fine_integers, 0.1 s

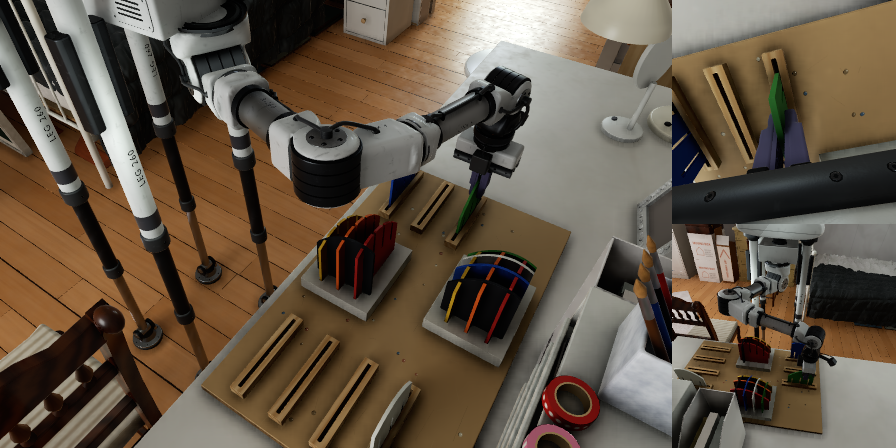R 705 178 96, 1 1 -100, 100 -5 1, 4. Base. Camera 828 -584 773, -34 59 -73, 86 51 1
70509,17789,9628,-22738,-21670,-130,401,0,0,0

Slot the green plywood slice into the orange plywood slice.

70387,17601,13128,-23299,-21069,-131,21,-9,8,0
